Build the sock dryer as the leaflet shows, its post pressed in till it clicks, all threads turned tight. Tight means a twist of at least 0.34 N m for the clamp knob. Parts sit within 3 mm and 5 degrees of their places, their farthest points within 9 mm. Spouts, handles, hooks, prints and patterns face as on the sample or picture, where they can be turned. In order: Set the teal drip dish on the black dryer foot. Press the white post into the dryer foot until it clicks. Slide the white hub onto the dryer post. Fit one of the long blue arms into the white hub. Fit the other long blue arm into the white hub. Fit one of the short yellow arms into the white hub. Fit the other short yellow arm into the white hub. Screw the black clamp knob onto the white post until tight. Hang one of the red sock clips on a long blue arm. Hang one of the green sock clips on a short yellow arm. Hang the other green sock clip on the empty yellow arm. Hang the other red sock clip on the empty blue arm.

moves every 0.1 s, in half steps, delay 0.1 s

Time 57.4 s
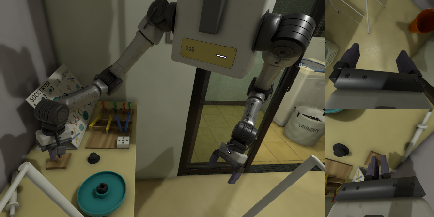C532 R414634368488599490434485427009e445595450 L569647370464587466448511585094e626592455

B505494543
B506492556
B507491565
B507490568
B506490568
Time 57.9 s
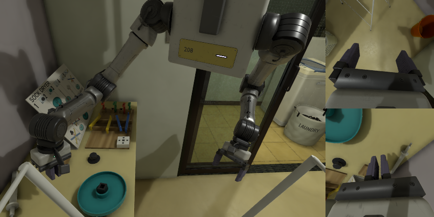C532 R424634345490599488447485417009e440595431 L577647373470587461435511575094e619592466

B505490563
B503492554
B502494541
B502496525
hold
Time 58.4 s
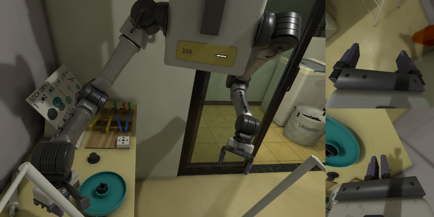C532 R442634319493599487466485407009e439595406 L585647379479587455420511559094e606592479

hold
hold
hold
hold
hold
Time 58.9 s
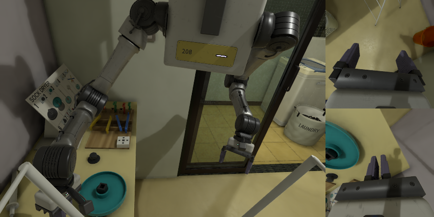C532 R443634317493599486467485407009e439595405 L585647379480587455419511558094e605592480

hold
R485504505501502501528
R465508511501506501500
R443512521506516503500
R428514529512524505500
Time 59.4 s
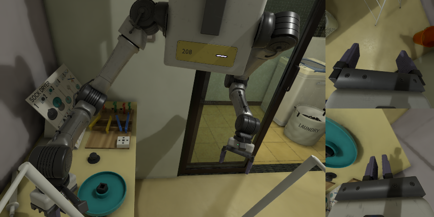C532 R438636319492599488464486408019e438595405 L585647379480587455419511558094e605592480

R419512529513530507500
R415512531513532507500
R415512533514532505500
R417510535514532505500e479480497
R417508535515534508500e477478495
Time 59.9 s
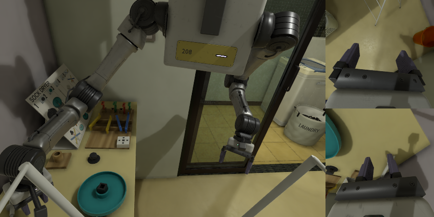C532 R416639327486599503440494420037e434592406 L585647379480587455419511558094e605592480

R415510536515532508500
R418514536514532505500
R421516533513532507500
R430518529513526507500
R446522524510520504500
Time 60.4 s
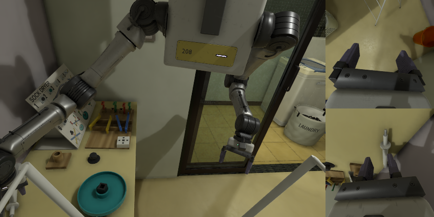C532 R394643336484596521419499441037e429586403 L585647379480587455419511558094e605592480

R467524516506512503500
R483522509
hold
R499504501
hold
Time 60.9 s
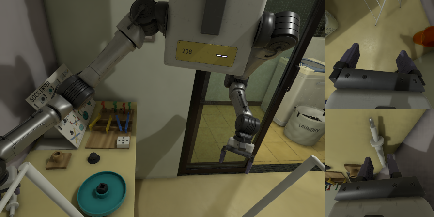C532 R387647339484595526415500447037e429584399 L585647379480587455419511558094e605592480

hold
hold
R499516501
R497532503
R499542501
R499544501501500501472
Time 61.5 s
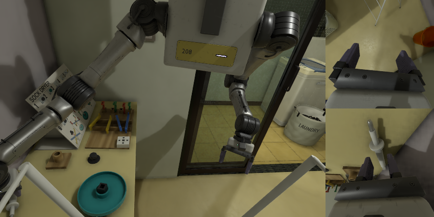C532 R387652340484595526415500447037e430584398 L585647379480587455419511558094e605592480

R500536503
R500524503
R499514501
hold
hold
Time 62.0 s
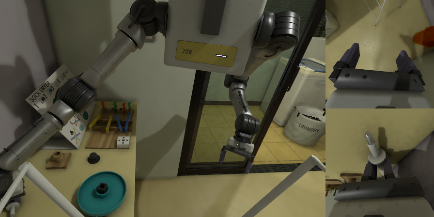C532 R387659340484595527415500447019e433583392 L585647379480587455419511558094e605592480

hold
R501486501
R504472501499500499500
R517462502495498493500
R534460504494494486500
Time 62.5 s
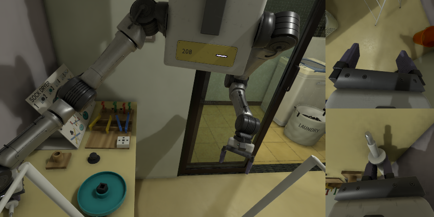C532 R388655340484595526415500447018e432584395 L585647379480587455419511558094e605592480

R547462505492490476500e484516553
R553466505489488471500
R551466503486488468500
R553466505486486468500
R553466505486486468500
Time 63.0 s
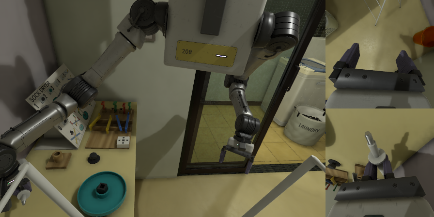C532 R400645341505599515422513438018e428589409 L585647379480587455419511558094e605592480

R553466505484486467500
R551468503483488468500
R552468502482488470500
R554466503482486470500
R554466503482486470500e505512524
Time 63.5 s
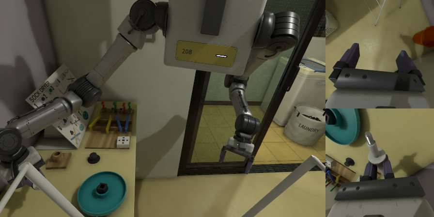C532 R415636343532595502436523426018e429593417 L585647379480587455419511558094e605592480

R551466503483488471500e494502527
R551464503480488471500e493500529
R550462502478488471500e490496529
R551462503479488473500e494500527
R550460505479490473500
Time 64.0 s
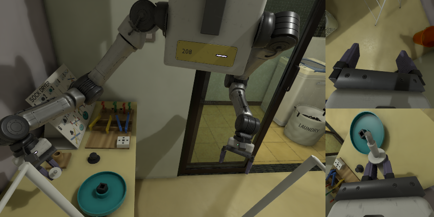C532 R429627344556582491452523415018e429594425 L585647379480587455419511558094e605592480

R551462503478490471500
R553464505478490471500
R554466506476490473500
R554468509476492473500
R554470509476492473500
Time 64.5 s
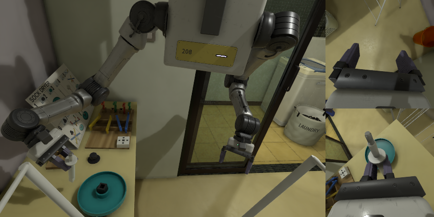C532 R443617345576562482466514407018e433598430 L585647379480587455419511558094e605592480

R556472510475492474500
R556474510475494474500
R556482513479496478500
R551492512487496485500
R534506507491498492500
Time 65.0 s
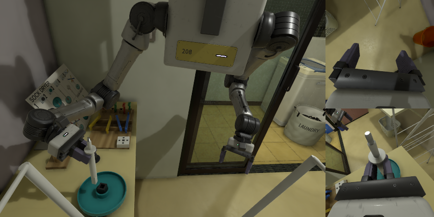C532 R458611349588540475473502404018e443605435 L585647379480587455419511558094e605592480

R516516501
R504514501
hold
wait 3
R499502499
R499506499501498499500
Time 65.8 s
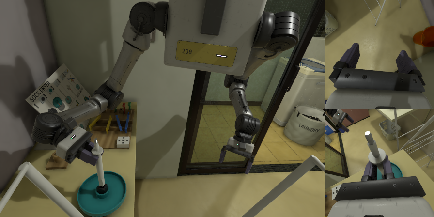C532 R461613349589537475473500404018e447607437 L585647379480587455419511558094e605592480

R499508499
R500508500
R500508500
R500508500
R500506500
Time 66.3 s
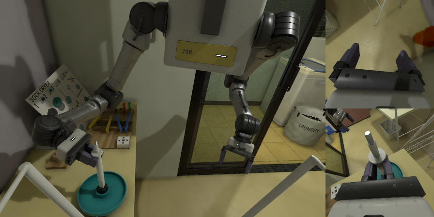C532 R461615349590537476474500403018e447607437 L585647379480587455419511558094e605592480

hold
hold
hold
R500510500500502500500
R500524500500504500500
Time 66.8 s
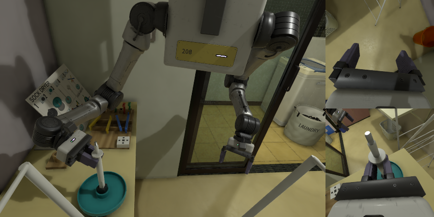C532 R461616349590537476474500403018e447607437 L585647379480587455419511558094e605592480

R500530500500504500500
R500530500500504500500
R500526500500504500500
R500522500500504500500
R500516500
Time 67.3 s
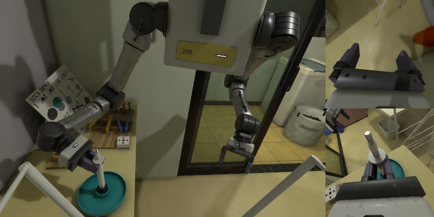C532 R461623349589537473471500404018e449608438 L585647379480587455419511558094e605592480

R500512500
R500514500
R501518499
R501520499
R501522499
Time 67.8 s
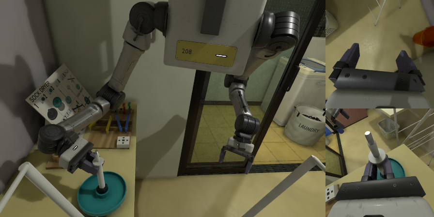C532 R461625349589536473471500404018e450608438 L585647379479587455419511558094e605592480

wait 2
R501516499
R501508499
R501502499
R501496499
hold
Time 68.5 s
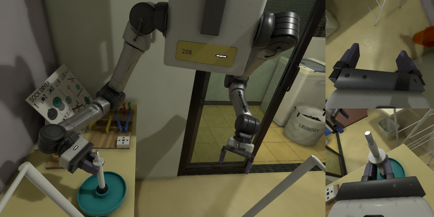C532 R461625349589537473470500404018e449608438 L585647379480587455419511558094e605592480

hold
hold
hold
R499498499500500500513
hold
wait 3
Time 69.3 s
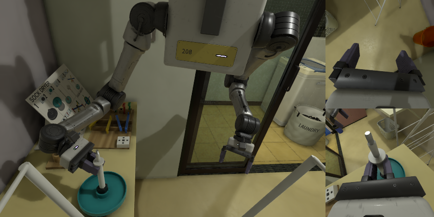C532 R461624349589537472470500405020e450608438 L585647379480587455419511558094e605592480

hold
R499504501
R487502505
R472500510
R455500516e485494502
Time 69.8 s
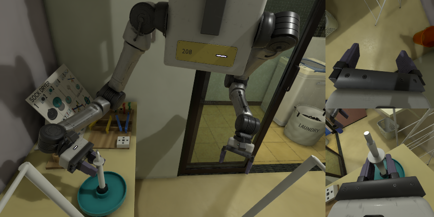C532 R460624349589537472470500405031e449608438 L586647379480587455419511558094e605592480

R447502519
R450500516
R454500515
R466500510
R478500507
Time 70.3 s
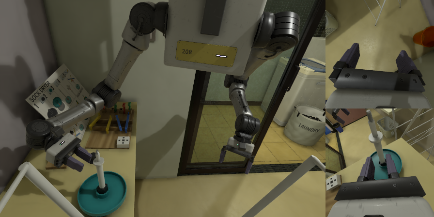C532 R447624354589537472470500405031e444605439 L585647379480587455419511558094e605592480

R489500503
hold
hold
hold
R501498501 L500498500
R501490501e501490499 L500490500e500490500
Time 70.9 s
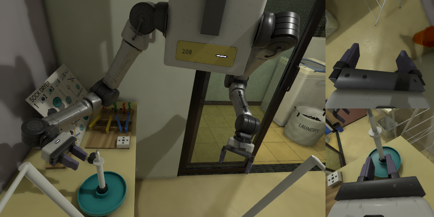C532 R444624354589537472470500405031e442604439 L585647379480587455419511558094e605592480

R500480500e501478499 L500480500e500478500
R499470499e500466497 L500468500e500466500
R500460500e500460500 L500460500e500460500
R500450500e499456501 L500450500e499456501
R500446500e497456500 L500446500e499456501
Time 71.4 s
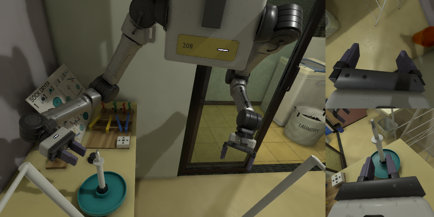C532 R444618354589537472470500405031e442598439 L585641379480587455419511558094e605585480

R500452500e499458501 L500452500e499458501
R500458500e500458500 L500458500e500460500
R500460500e500458500 L500460500e500460500
R500460500e501458499 L500462500e500460500
R500460500e500458500 L500460500e500458500
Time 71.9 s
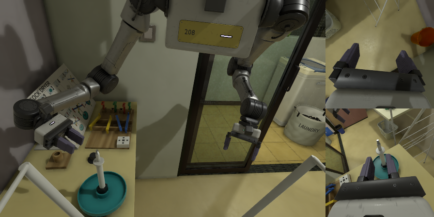C532 R444605355589537472470500405031e442587440 L585628379480587455419511558094e605574480

R500458500e500458500 L500458500e500458500
R500460500e500458500 L500458500e500458500
R500460500e500458500 L500460500e500458500
R500458500e500458500 L500458500e500458500
R500458500e500458500 L500458500e500458500
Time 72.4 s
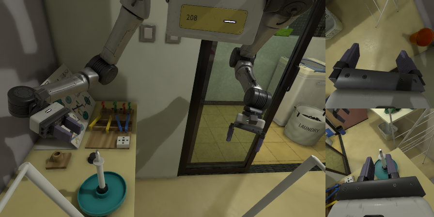C532 R444594354589537472470500405031e442575440 L585617379480587455419511558094e604562480

R500460500e501458499 L500460500e501460499
R500458500e500458500 L500460500e500458500
R500458500e500458500 L500458500e500458500
R500458500e500458500 L500458500e500458500
R500460500e500458500 L500460500e500458500
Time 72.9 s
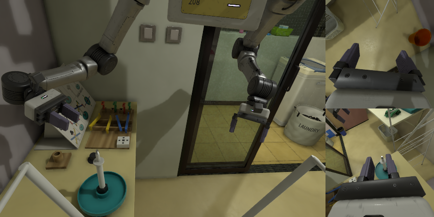C532 R444582354589537472470500405031e442564440 L585605379480587455419511558094e605551480

R500462500e501458499 L500462500e501460499
R500470500e501460499 L500468500e501460499
R500480500e501470499 L500478500e501470499
R500490500e501486499 Le501486499
hold
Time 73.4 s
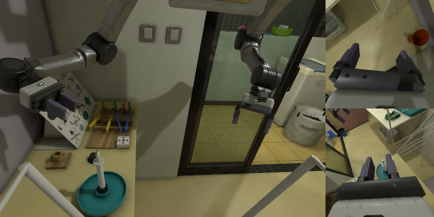C532 R444573354589537472470500405031e442553439 L585596379480587455419511558094e605541480

hold
hold
R505514513500500503540
R510530525502500507540
R517548537502498518540
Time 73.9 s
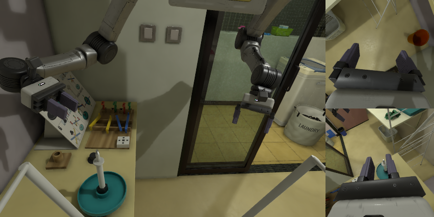C532 R445575356588538472470500405031e442553440 L585596379480587455419511558094e605540480

R517556543501496528540
R516560547502496537540
R515560546503496538536
R516558545503494538500
R516558545503494538500
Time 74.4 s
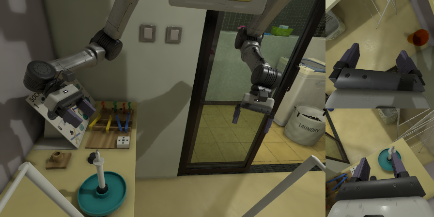C532 R449591368574562476474494404061e445553453 L585596379480587455419511558094e605540480

R518558546503494538500
R518558546503494538500
R518558546503492538500
R516558547503492538500
R518556549504492537500
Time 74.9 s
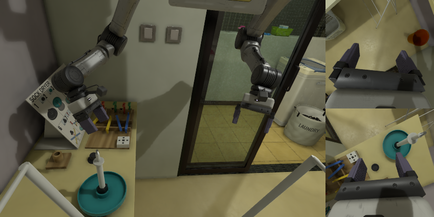C532 R454606380549585482484488402074e449552466 L585596379480587455419511558094e605540480

R519554550504492537500
R518554552506492538500
R518552552506492538500
R518552552506492538500
R516552553506492538500
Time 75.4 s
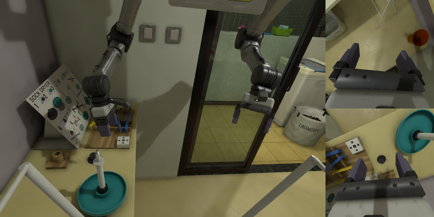C532 R458621394518598488496489401074e455551476 L585596379480587455419511558094e605540480

R517552556507490536500
R517550556507490536500
R517550556507492536500
R515550555507492536500
R514550550506492532500
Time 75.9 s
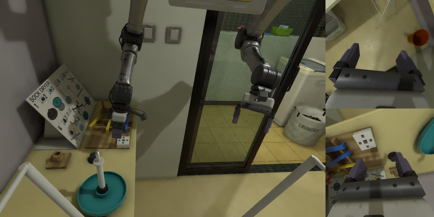C532 R463635409485599494507495400074e467551483 L585596379480587455419511558094e605540480

R512548543505494524500
R507540531505496515500
R502528515
R500514506
hold
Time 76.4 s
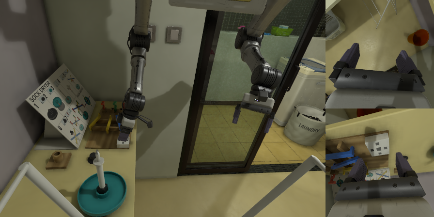C532 R465646417469595497511500401074e477552484 L585596379480587455419511558094e605540480

hold
hold
R500500500
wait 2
R499516499
R496534499
R494544497
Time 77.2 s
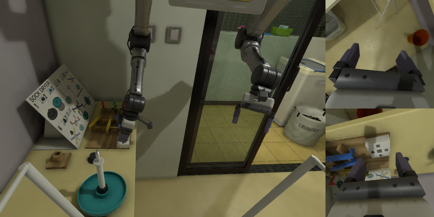C532 R465648417469595497511500401074e477553483 L585596379480587455419511558094e605540480

R494542497500500500471
R496536499e496510478
R497526500e496506483
Re497502492
R500504500
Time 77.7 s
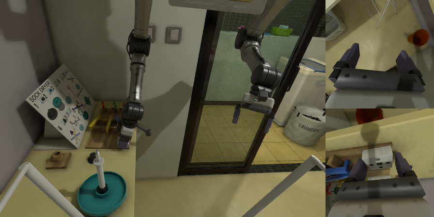C532 R463657417469595497511500401068e477556477 L585596379480587455419511558094e605540480

hold
hold
hold
hold
R500482500
R500462497500498500500
